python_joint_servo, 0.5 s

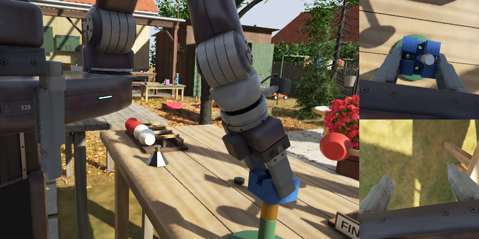R joints 13 4 19 129 0 28 10, 317 -249 261, 0 0 -100, 39 92 0, 94. L joints -25 32 33 91 -63 34 -48, 480 113 163, 31 40 -86, 77 -64 -2, 58. Torso joints 844. Base. Camera 536 -349 349, -45 87 -21, 89 46 5
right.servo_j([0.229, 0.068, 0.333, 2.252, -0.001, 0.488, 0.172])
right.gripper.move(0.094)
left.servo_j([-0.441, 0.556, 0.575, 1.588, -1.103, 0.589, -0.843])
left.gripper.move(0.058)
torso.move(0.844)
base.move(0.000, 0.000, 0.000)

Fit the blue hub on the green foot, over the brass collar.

right.servo_j([0.229, 0.069, 0.333, 2.251, -0.001, 0.489, 0.173])
left.servo_j([-0.442, 0.556, 0.587, 1.583, -1.123, 0.584, -0.820])
left.gripper.move(0.074)
